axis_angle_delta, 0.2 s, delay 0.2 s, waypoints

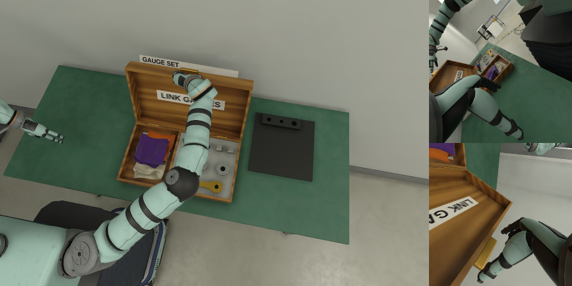R 684 -336 331, 81 -1 -59, 1 100 0, 59, tips 12 -10 103, 13 85 105, 5 37 62. L 392 172 183, 0 0 -100, 1 100 0, 81, tips 13 11 103, 18 -88 105, 3 -90 105. Base. Camera 141 -545 1107, 35 7 -93, 18 -98 0

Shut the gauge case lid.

right position: 1.0 0.2 -0.5; rotation: -0.66 0.75 0.07 0.3; gripper: 6.0; thumb: 0.0 0.0 0.0; index: 0.0 0.3 -0.1; middle: 0.0 0.0 0.1
left position: 0.0 0.0 0.0; rotation: 0.51 0.13 0.85 0.5; thumb: 0.0 0.0 0.0; index: 0.0 -0.2 0.0; middle: 0.0 0.0 0.0
base: 0.0 0.1 0.0
